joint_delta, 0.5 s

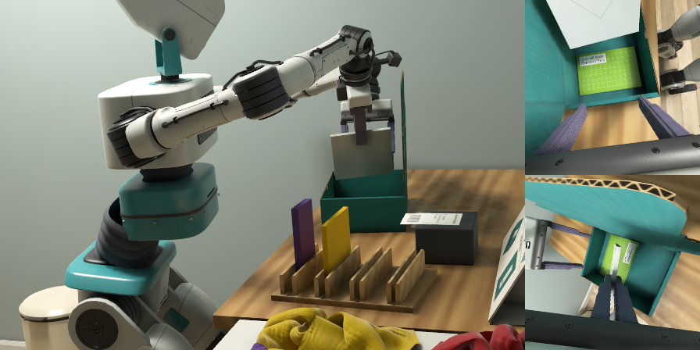R joints 108 22 -89 81 121 -75 53, 489 35 201, -1 49 -87, 12 -86 -49, 7. L joints 84 52 -70 89 103 -92 -54, 498 226 89, -1 -35 -93, -100 4 0, 100. Torso joints 208. Base. Camera 559 -1783 552, -16 96 -23, 99 14 -8

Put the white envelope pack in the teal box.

R465445488492482617604493 L494501494506491506503501 T499 B500500500
